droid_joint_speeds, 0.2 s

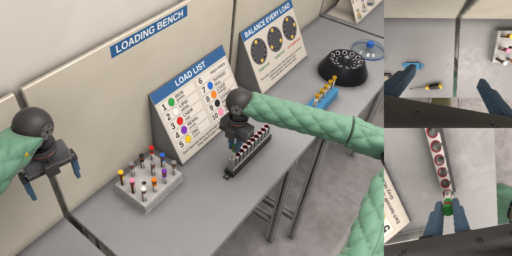R joints 121 73 -111 110 101 -95 113, 674 -490 139, -1 0 -100, -98 -22 1, 17. L joints 122 35 -97 97 -63 98 -117, 733 100 328, 0 0 -100, 0 -100 0, 110. Torso joints 524. Camera 20 192 1142, 57 -43 -70, -60 -80 0

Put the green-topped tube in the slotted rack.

[-0.12, 0.04, -0.01, 0.04, -0.08, 0.12, 0.00, 0.93, 0.00, 0.00, 0.00, 0.00, 0.00, 0.00, 0.00, 0.00, 0.000]
